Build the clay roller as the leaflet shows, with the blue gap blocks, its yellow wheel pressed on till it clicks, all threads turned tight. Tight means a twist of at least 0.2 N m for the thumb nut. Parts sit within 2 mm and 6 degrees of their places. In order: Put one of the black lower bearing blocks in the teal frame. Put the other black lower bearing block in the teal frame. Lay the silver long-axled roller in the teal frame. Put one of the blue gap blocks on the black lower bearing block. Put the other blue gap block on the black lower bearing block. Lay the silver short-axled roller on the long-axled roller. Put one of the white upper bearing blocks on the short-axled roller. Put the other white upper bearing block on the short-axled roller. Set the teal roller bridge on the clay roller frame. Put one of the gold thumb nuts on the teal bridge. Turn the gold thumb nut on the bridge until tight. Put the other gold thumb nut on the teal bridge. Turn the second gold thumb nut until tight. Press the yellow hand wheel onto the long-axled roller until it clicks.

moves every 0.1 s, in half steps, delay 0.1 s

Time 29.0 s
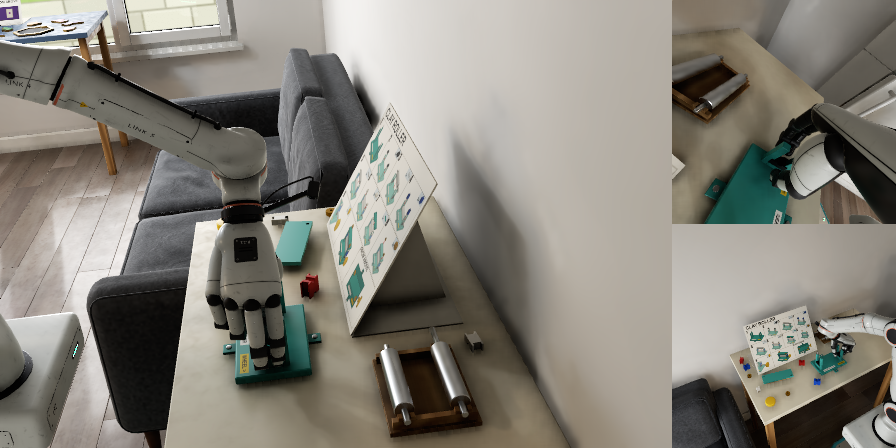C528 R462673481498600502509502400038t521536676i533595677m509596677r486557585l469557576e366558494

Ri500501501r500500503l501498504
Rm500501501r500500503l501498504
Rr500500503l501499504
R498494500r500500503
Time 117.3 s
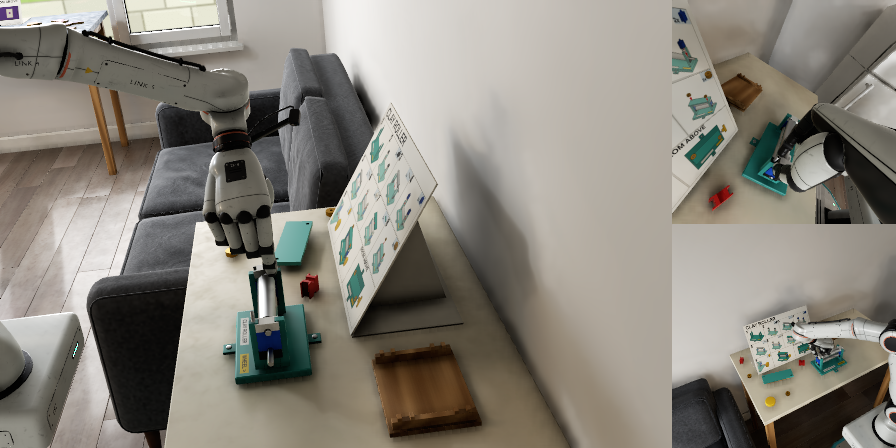C528 R461657519512599498508497400004t519548676i523584678m509564588r486561579l469559572e363558503

hold
hold
R499498496
R499496496500500502500
R500494498
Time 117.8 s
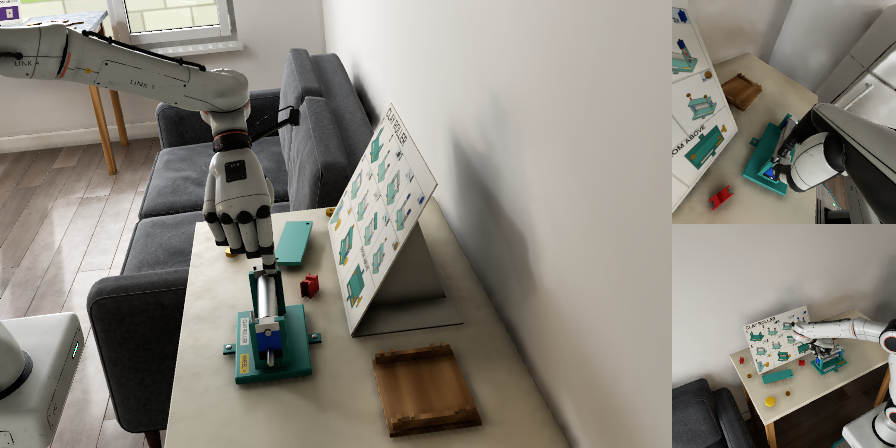C528 R461657519511599498508497400004t519548676i523584678m509564588r486561579l469559572e363558503

R500496498500500502500t502511497
R500496498499500504500
hold
R500498498498500502500
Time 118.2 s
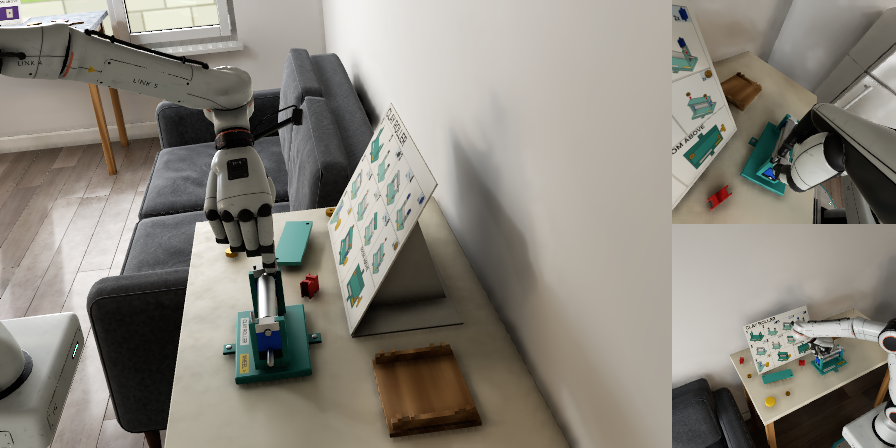C528 R461656519509600497508497400004t519548676i523584678m509564588r486561579l469559572e364558504

R500498498498500502500
R500498500499498504500
hold
R500498498499500504500
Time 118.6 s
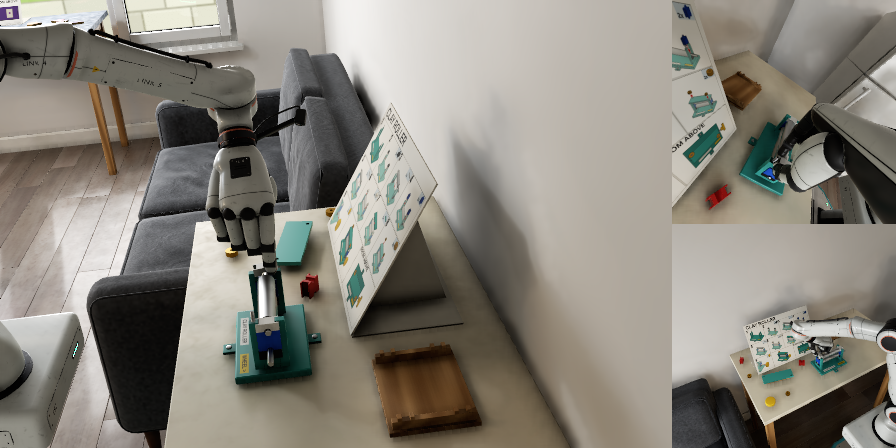C528 R461656519506600496508496400004t519548676i523584678m509564588r486561579l469559572e365558504

R502496498
R502496498500500502500
R500498498500500502500
R500498498499500504500
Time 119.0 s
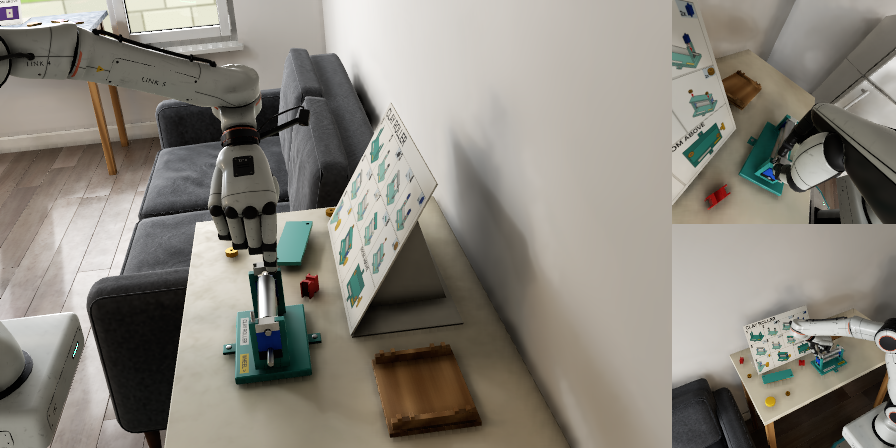C528 R461656519504600496508496400004t519549676i523584678m509564588r486561579l469559572e366559505

hold
R500498500498500502500
R500498500499500504500
hold
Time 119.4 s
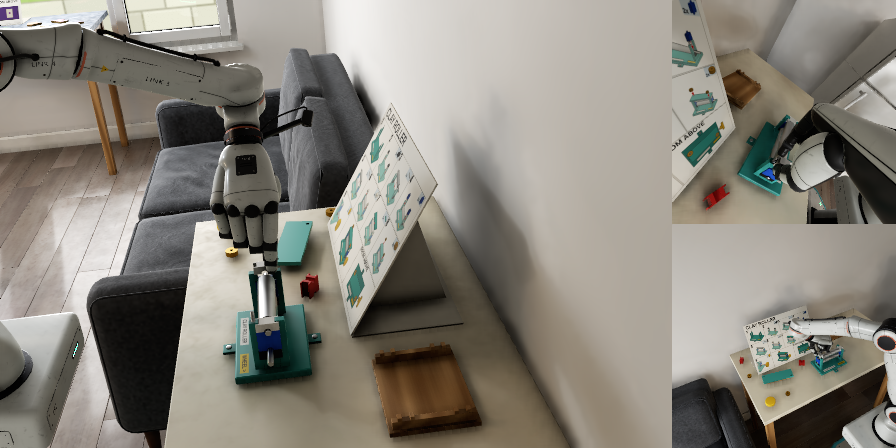C528 R461656519501600495508494401004t519549676i523584678m509564588r486561579l469559572e368560506

R498502498
R498506498
R498508498
R500506498
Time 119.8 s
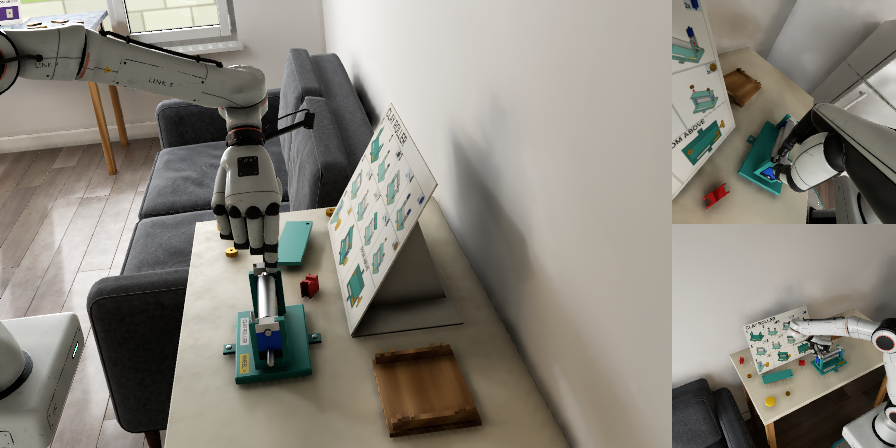C528 R461657519500600495508495401004t519549676i523584678m509564588r486561579l469559572e369560506

hold
hold
hold
R497500496
R497496496
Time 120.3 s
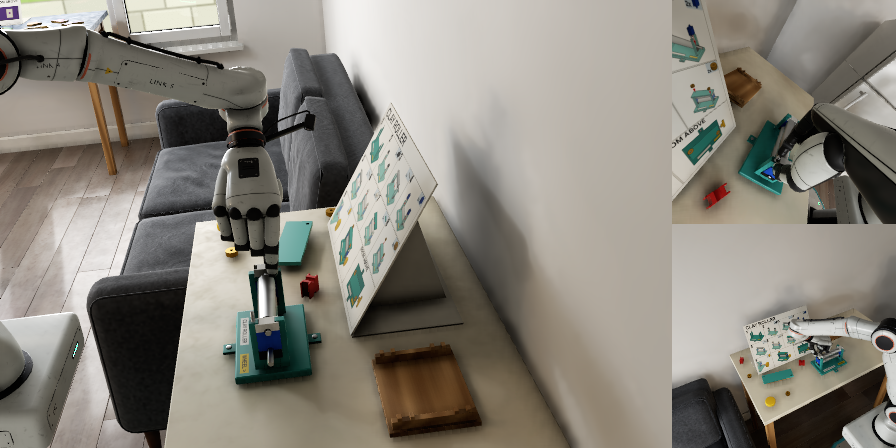C528 R461657519500600494508494401004t519549676i523584678m509564588r486561579l469559572e369560506

R497496496502500498500
R498496498501498496500
R498496498501498496500
R497496496
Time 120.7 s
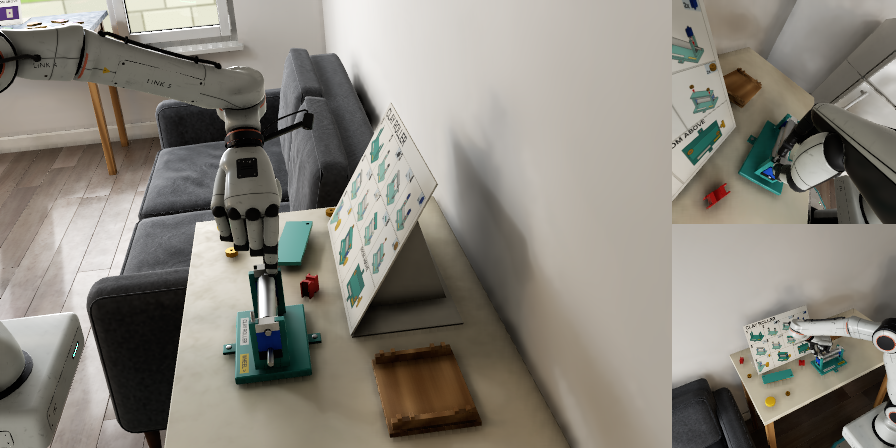C528 R461657519502600495509495401004t519549676i523584678m509564588r486561579l469559572e368560506

R497498496502500498500
R498498498501500496500
R498498498501500496500
R497496496501498496500
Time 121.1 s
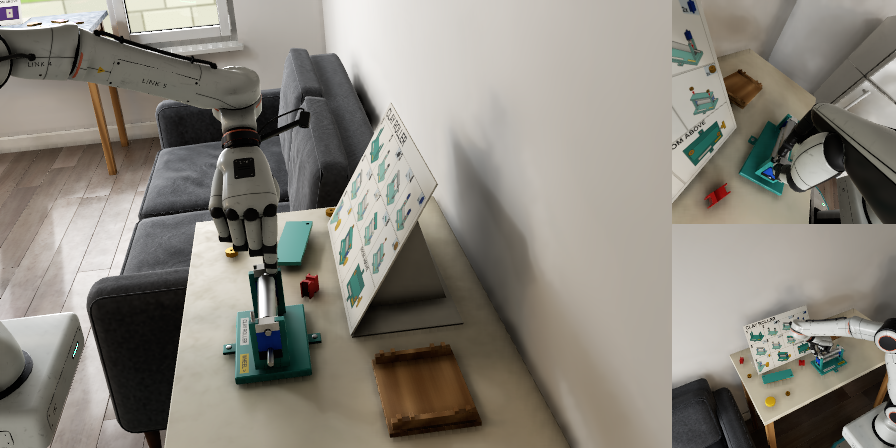C528 R461657519504600496509496400004t519549676i523584678m509564588r486561579l469559572e367559505

R497496496
R498496498501500496500
R498498498
R495498497502500498500
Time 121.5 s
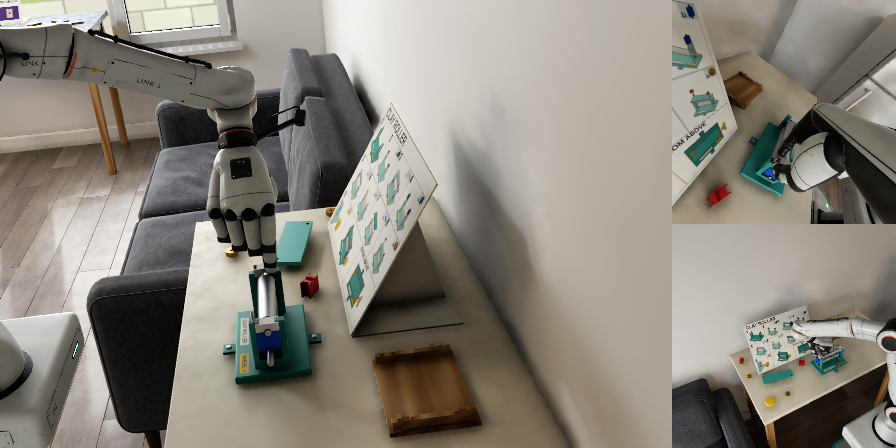C528 R461656519507600497509496401004t519548676i523584678m509564588r486561579l469559572e365558504

R497498496501498496500
R497498496
R498498498502500498500
R498500498502500498500
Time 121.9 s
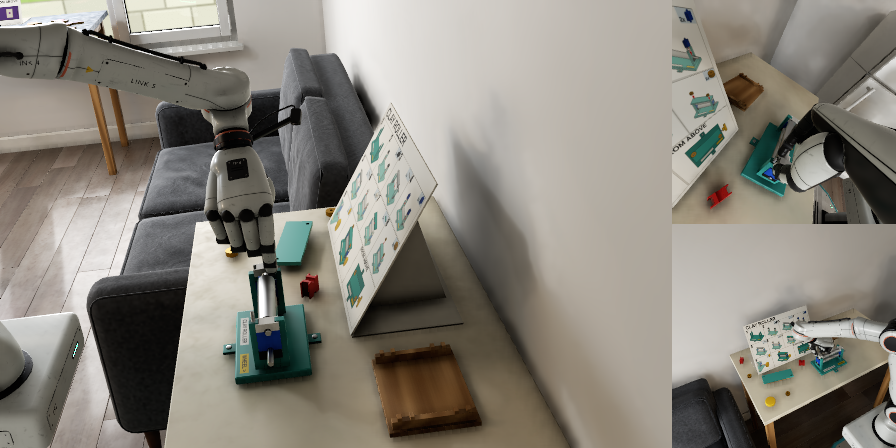C528 R461656519509600498510497401004t520548676i523584678m509564588r486561579l469559572e363558503

R498502498
R498506498
hold
hold
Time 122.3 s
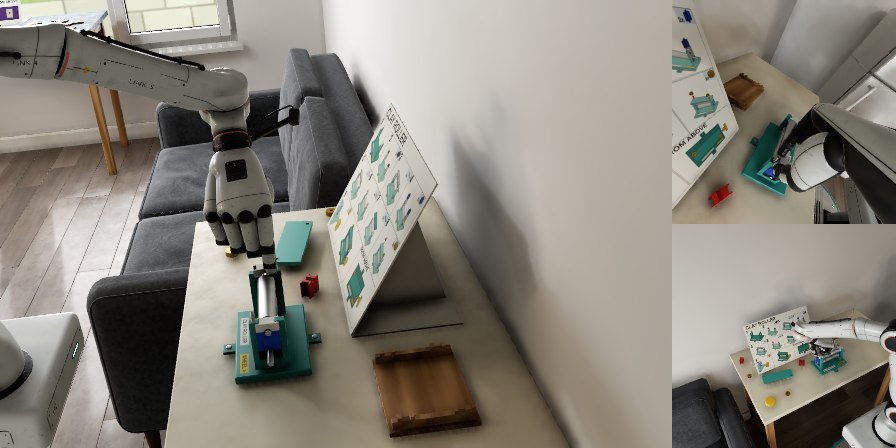C528 R461657519510599498510497401004t520548676i523584678m509564588r486561579l469559572e363557503

R498498498
hold
hold
R500500498
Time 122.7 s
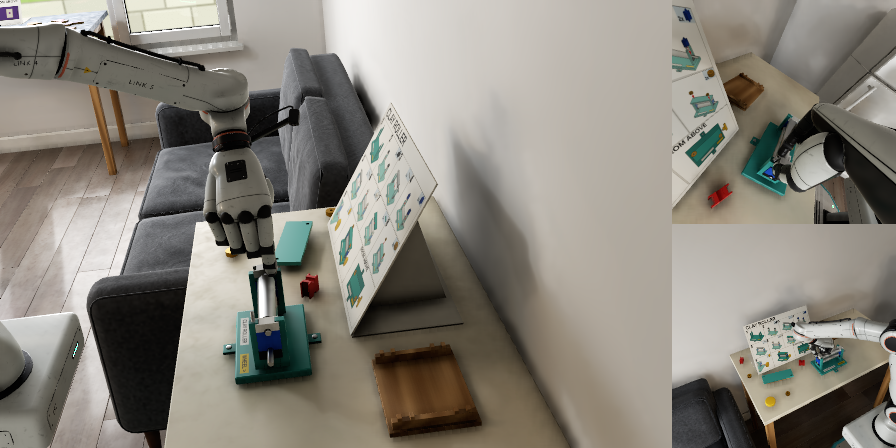C528 R461657519510599498510497401004t520548676i523584678m509564588r486561579l469559572e363557503

hold
hold
hold
R500496498
